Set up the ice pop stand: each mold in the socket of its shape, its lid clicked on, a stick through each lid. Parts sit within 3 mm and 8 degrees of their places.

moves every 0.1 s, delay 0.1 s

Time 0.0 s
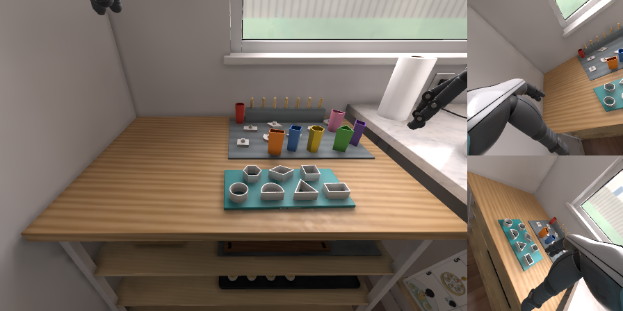C533 R580533312500600500459500591096t515488623i521606624m504606625e630541269 L471494310500600500541500409096t515512623i521394624m504394625e435483244 E475533

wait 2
R500501500 L500501500
Re502497494 Le497497500
Re503494491 Le496495499
Re504493489 L500500500e496493499
Re504492488 Le495493499
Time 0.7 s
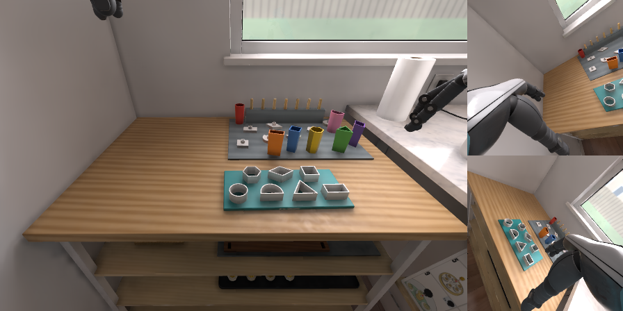C533 R580534312500600500459500591096t515488623i521606624m504606625e630541267 L470496311500600500541500409096t515512623i521394624m504394625e434483245 E475533

Re504491486 Le494491498
R500501500e505489485 Le494490498
Re505488484 Le493489498
Re505487483 L500501500e493488498
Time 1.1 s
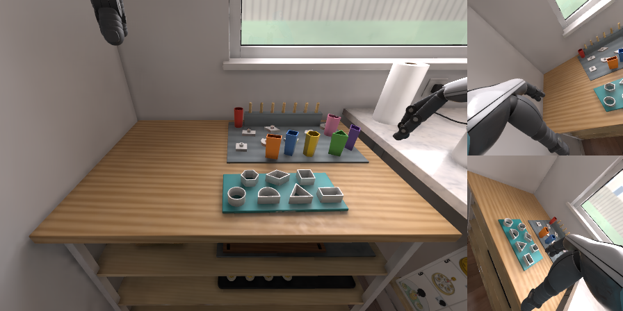C533 R579540315500600500459500591096t515488623i521606624m504606625e631543264 L469501314500600500541500409096t515512623i521394624m504394625e431485247 E475533

Re505485483 Le493487498
Re505484483 Le494486498
Re504483483 Le494486498
Re504483484 Le494486498
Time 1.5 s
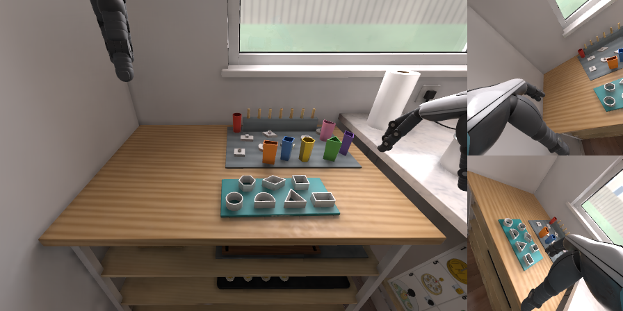C533 R577548318500600500459500591096t515488623i521606624m504606625e631545261 L468510317500600500541500409096t515512623i521394624m504394625e426488249 E475533

Re504483485 Le495486498
Re503484487 Le495486498
Re503484488 Le496486498
Re503485490 Le496486499
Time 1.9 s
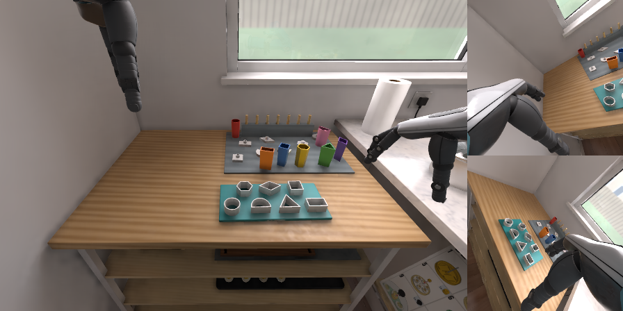C533 R576558322500600500459500591096t515488623i521606624m504606625e631547258 L466519321500600500541500409096t515512623i521394624m504394625e423491252 E475533

Re502485490 Le496486499
Re502484490 Le496486499
R500500500e502484491 Le497486499
Re502485492 Le498486499
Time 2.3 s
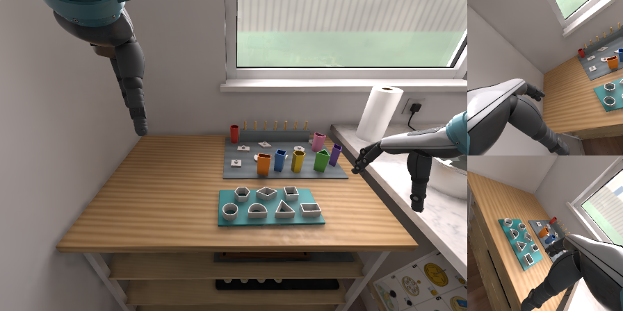C533 R574567325500600500459500591096t515488623i521606624m504606625e630550257 L465528324500600500541500409096t515512623i521394624m504394625e419494255 E475533

Re502485493 Le498486499
Re502484493 L500499500e498486499
Re502484493 Le498487500
Re501484494 Le498487500
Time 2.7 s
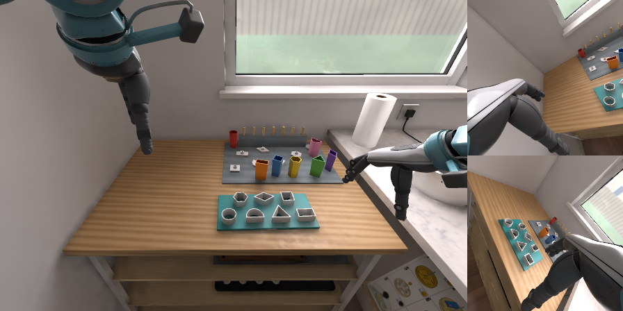C533 R573576328500600500459500591096t515488623i521606624m504606625e630552256 L464537327500600500541500409096t515512623i521394624m504394625e417497257 E475533

R500499500e501487495 Le498489500
Re501490496 Le499492500
Re501493497 Le499494500
R500499500 L500499500
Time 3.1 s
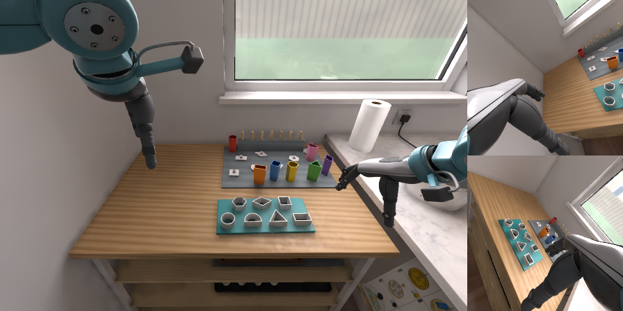C533 R572583330500600500459500591096t515488623i521606624m504606625e630553256 L463545329500600500541500409096t515512623i521394624m504394625e416500259 E475533

Re500496499 Le500496500
hold
hold
hold
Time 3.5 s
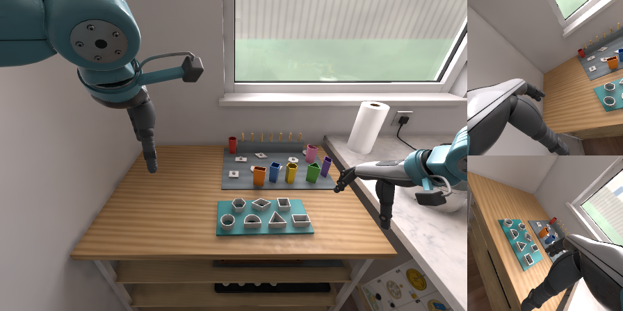C533 R572585330500600500459500591096t515488623i521606624m504606625e630554256 L462547329500600500541500409096t515512623i521394624m504394625e416500259 E475533

hold
R500499500 L500498500
R500495500e498506502 L500494499e497505505
R500487499e496510505 L501486499e494508509
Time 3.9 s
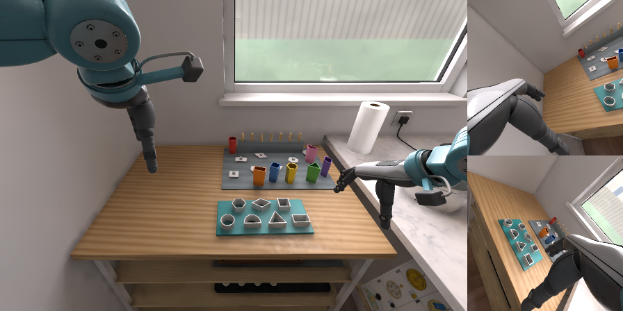C533 R572585330500600500459500591096t515488623i521606624m504606625e630554256 L462546329500600500541500409096t515512623i521394624m504394625e416501259 E475533

R500479500e495508507 L500479500e495506510
R500474500e494502509 L500474500e498503509
R500472500500500500500e494497509 L500473500e501499508
R500474500e495493508 L500475500e502497507
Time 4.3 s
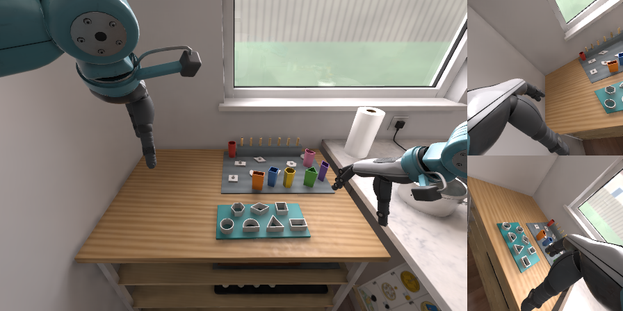C533 R571584332500600500459500591096t515488623i521606624m504606625e627566261 L462545331500600500541500409096t515512623i521394624m504394625e413511265 E475533

R500478500e495492506 L500478500e502496506
R500479500e494492506 L500480500e503497506
R500483500e494494504 L500483501e503500507
R500490501e493500503 L500490501e503507507
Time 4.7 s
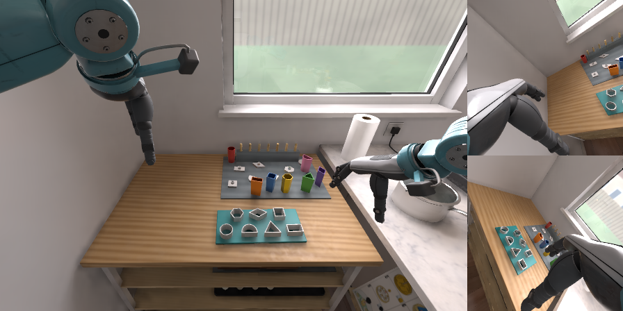C533 R571584334500600500459500591096t515488623i521606624m504606625e624572266 L461545332500600500541500409096t515512623i521394624m504394625e413519270 E475533

Re494505503 Le502510506
hold
hold
L500499500
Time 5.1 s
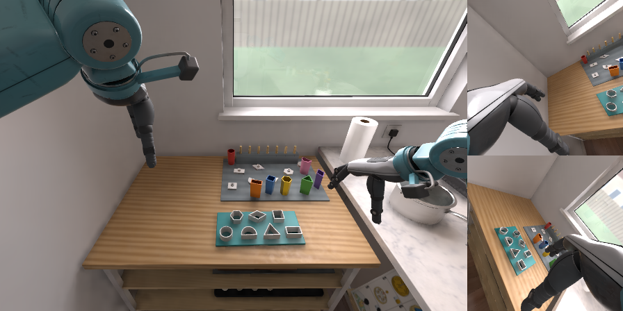C533 R570586334500600500459500591096t515488623i521606624m504606625e621576267 L461547333500600500541500409096t515512623i521394624m504394625e414525272 E475533

hold
B502498503
B509492514
B518483528
B527474542
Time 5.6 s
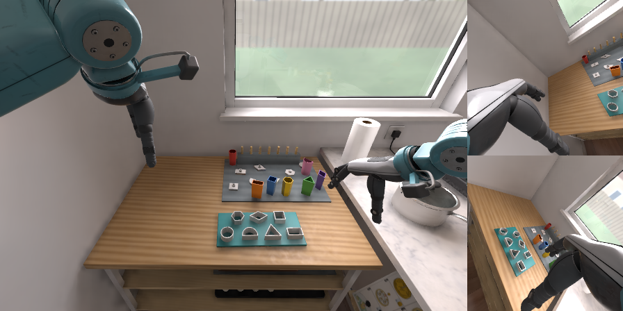C533 R570585335500600500459500591096t515488623i521606624m504606625e621576268 L461547333500600500541500409096t515512623i521394624m504394625e414525273 E475533

B535467553
B541463561
B544460567
B546459570
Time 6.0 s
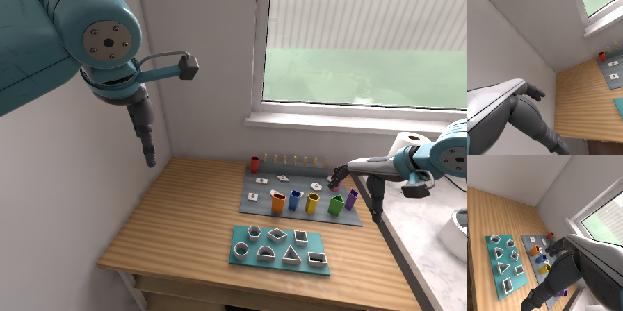C533 R570586334500600500459500591096t515488623i521606624m504606625e621576267 L461547333500600500541500409096t515512623i521394624m504394625e414525272 E475533

B546460569
B543463564
B537467556
B530472546
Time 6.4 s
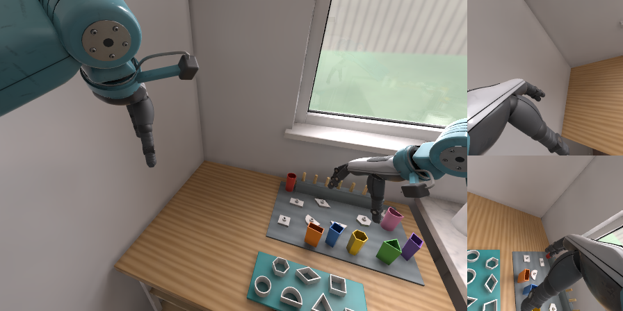C533 R570586334500600500459500591096t515488623i521606624m504606625e621576267 L461547333500600500541500409096t515512623i521394624m504394625e413525272 E475533

B522479535
B513488521
hold
hold
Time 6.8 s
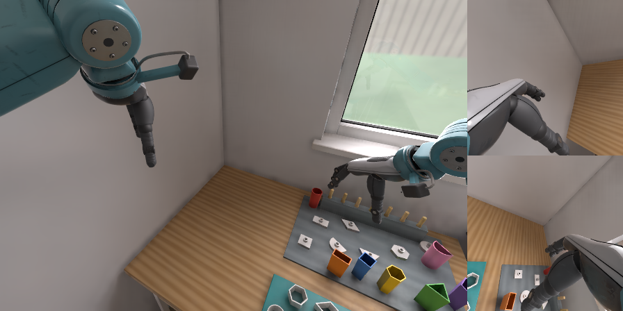C534 R570586334500600500459500591096t515488623i521606624m504606625e621576266 L461547333500600500541500409096t515512623i521394624m504394625e414525271 E475533

hold
hold
hold
hold
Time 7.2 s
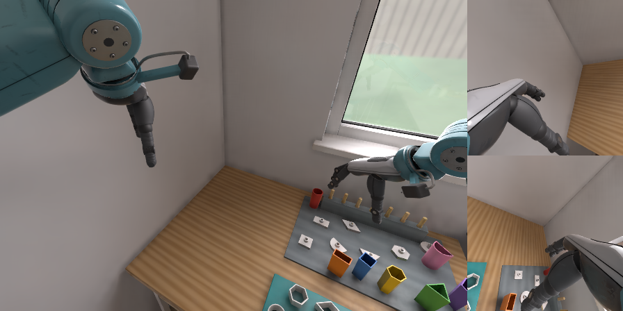C533 R570586334500600500459500591096t515488623i521606624m504606625e621576268 L461547333500600500541500409096t515512623i521394624m504394625e414525273 E476533

hold
hold
hold
hold
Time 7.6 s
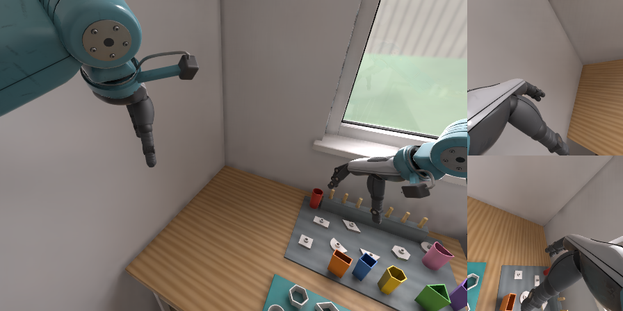C533 R570586334500600500459500591096t515488623i521606624m504606625e621576267 L461547333500600500541500409096t515512623i521394624m504394625e414525272 E475533

hold
E491512
E472537
E452563
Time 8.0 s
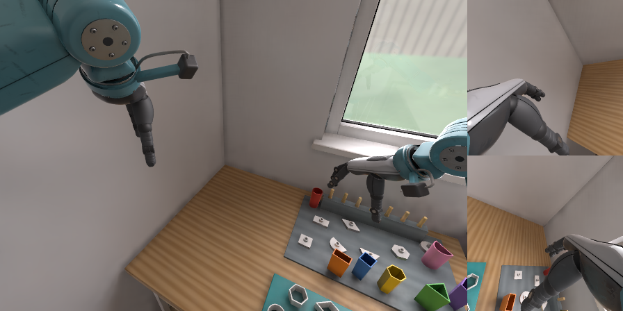C534 R569585335500600500459500591096t515488623i521606624m504606625e621576268 L460547333500600500542500409096t515512623i521394624m504394625e414525272 E475534

E443576
E451566
hold
hold
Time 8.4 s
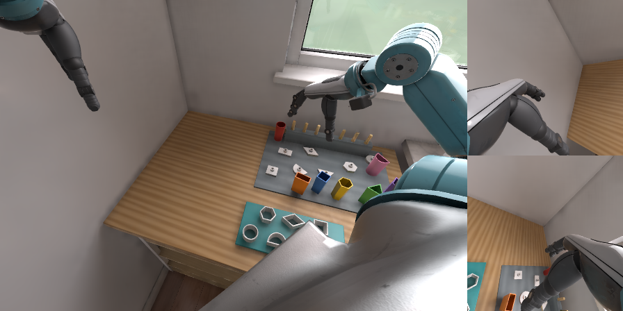C550 R545580350500600500440500580096t515488623i521606624m504606625e610570296 L439541325500600500560500420096t515512623i521394624m504394625e406519256 E463550

hold
hold
hold
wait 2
R505511502500497500500t500504501i500496501m500496500
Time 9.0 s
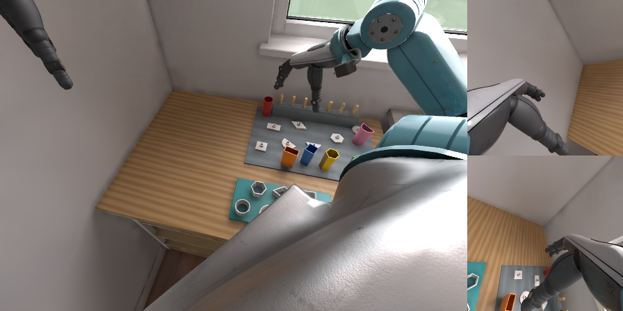C554 R540578353500600500437500577096t515488623i521606624m504606625e607569302 L434540323500600500564500423096t515512623i521394624m504394625e405518252 E460554

R510524504500493500500t500510501i500490501m500490500
R513537505500491500500t500511501i500488501m500488500
R514546506500490500500t500512500i500488500m500488500
R514550506500490500500t500512500i500489500m500488500
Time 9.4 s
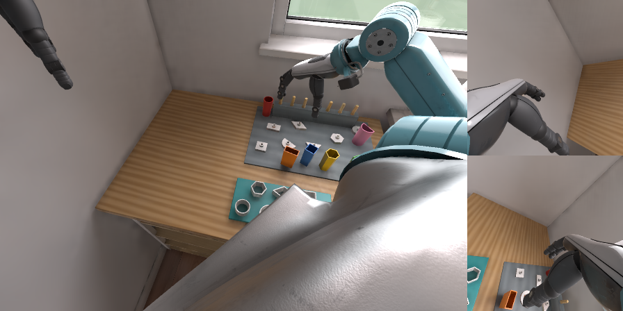C554 R543588355500600500430500572085t515497624i521596626m504598625e607574296 L434540323500600500564500423096t515512623i521394624m504394625e405518252 E460554

R514550505500490500500t500504500i500498500m500499500
R513551504501490500500t500515500i500491500m500495500
R511551504501491500500t500503500i500497500m500496500
R508551504500491500500t500509500i500495500m500496500
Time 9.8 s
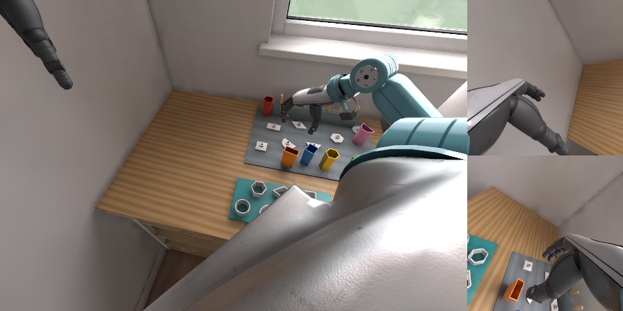C554 R549609357500600500420500560067t515507625i521588626m504590625e605580286 L434540323500600500564500423096t515512623i521394624m504394625e405518252 E460554

R506549503500492499500t501518498i500488499m500491499
R504543501501494499500t500498500i500501500m500499500
R502534500501495500500t500493500
R500519500
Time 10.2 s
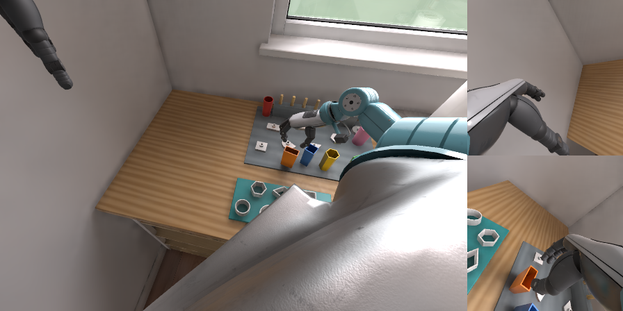C554 R552630358500600500414500551043t516521624i521577625m504582625e603584283 L434540323500600500564500423096t515512623i521394624m504394625e405518252 E460554

R500507500m500501500
hold
hold
R500508499
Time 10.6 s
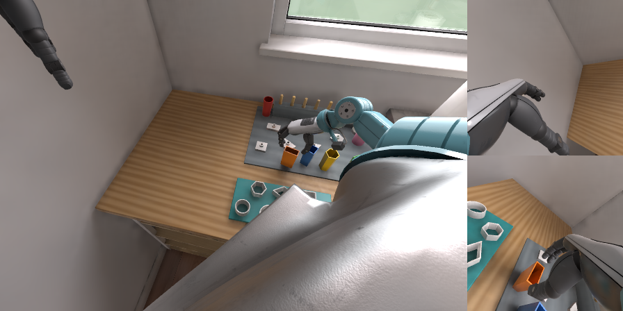C554 R552635358500600500413500549060t515509624i521584626m504585625e602585283 L434540323500600500564500423096t515512623i521394624m504394625e405518252 E460554

R500516499t500503500i500498500m500497500
R500518500t500506500i500492500m500492500
R500515500i500490500m500490500
R500509500t500505500i500495500m500495500
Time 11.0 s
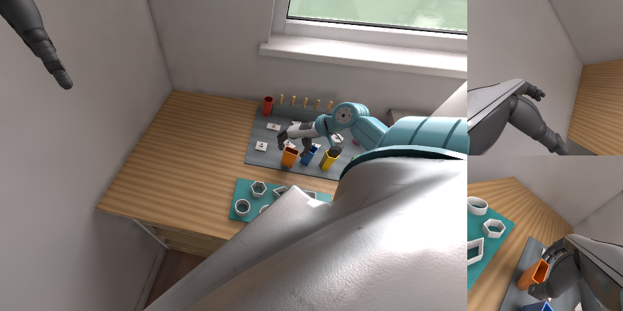C554 R552640358500600500413500549058t515510624i521584626m504583625e601587283 L434540323500600500564500423096t515512623i521394624m504394625e405518252 E460554

R500503500t500504500i500496500m500496500
Rt500503500m500499500
Rt500510499i500492499m500497499
R501499499t501517498i500489498m500495499
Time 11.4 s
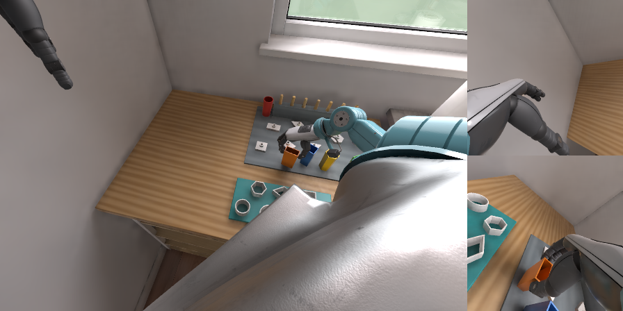C554 R552643358500600500413500549046t515515625i521576626m504576625e600587283 L434540323500600500564500423096t515512623i521394624m504394625e405518252 E460554

R502489494499499500500t501518497i500488497m500494498
R504478486500497500500t501520496i499486497m500492498
R508476473500495500500
R512482461500494500500
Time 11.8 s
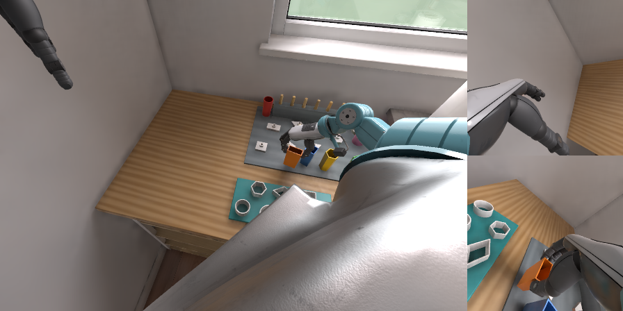C554 R553637353500600500411500546044t515516624i521575625m504575625e602585280 L434540323500600500564500423096t515512623i521394624m504394625e405518252 E460554

R514488455500493500500t502519497
R514492453500493500500
R514495453499493500500e500492455
R514496453499493500500e487503452
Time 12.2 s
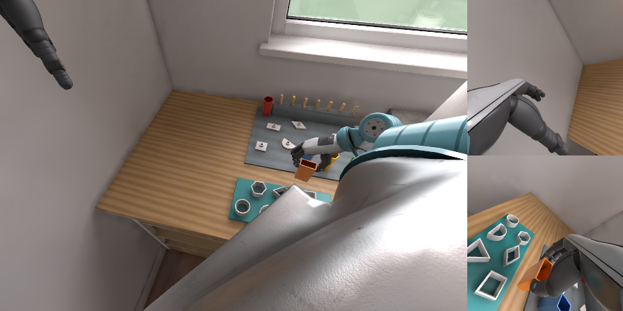C554 R559632334500600501407500537044t515516624i521574625m504575625e607580264 L434540323500600500564500423096t515512623i521394624m504394625e405518252 E460554

R514498453500493500500e476511451
R514499453500493500500t501518497i500488498m500494499e476505453
R514500454499492500500e484493458
R513501456499493500500
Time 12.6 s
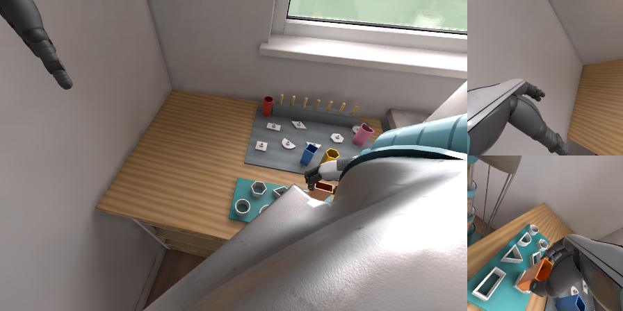C554 R565631314500600501404500527044t515516624i521574625m504575625e599581243 L434540323500600500564500423096t515512623i521394624m504394625e406518252 E460554

R511505464499495500500t501517497i500489498
R508508475499496500500t501516497
R504507487
hold
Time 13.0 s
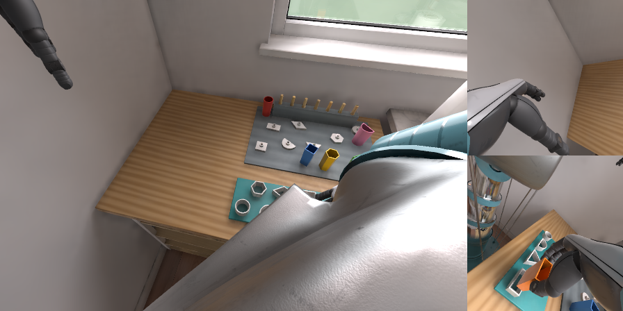C554 R569633300500600500402500520044t515515624i521574625m504575625e595575230 L434540323500600500564500423096t515512623i521394624m504394625e405518252 E460554

hold
hold
R500509499501500500500t501517498
R500519499502500500500
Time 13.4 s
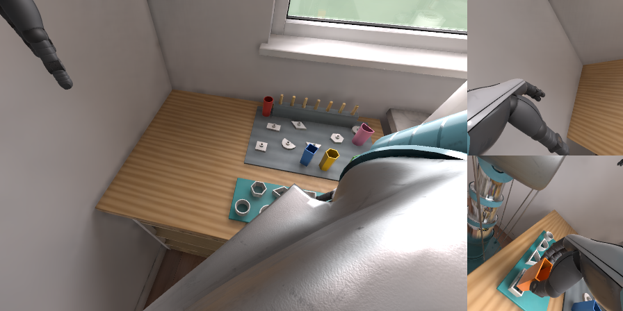C554 R569634300500600500402500520044t515515624i521574625m504575625e594575229 L434540323500600500564500423096t515512623i521394624m504394625e405518252 E460554

R500521499
R500518500
R500511500
Rt501516497
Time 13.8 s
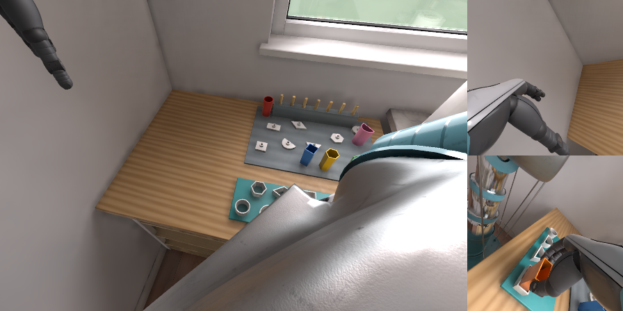C554 R569642300500600502402499520044t515516625i521574625m504575625e592578229 L434540323500600500564500423096t515512623i521394624m504394625e405518252 E460554

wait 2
Rt500511499i500492499m500496499
Rt500504500i500497500m500499500
Rt500499500i500501500m500501500
Rt500499500i500501500m500501500
Rt500498500i500502500m500502500
Rt500498500i500502500m500502500
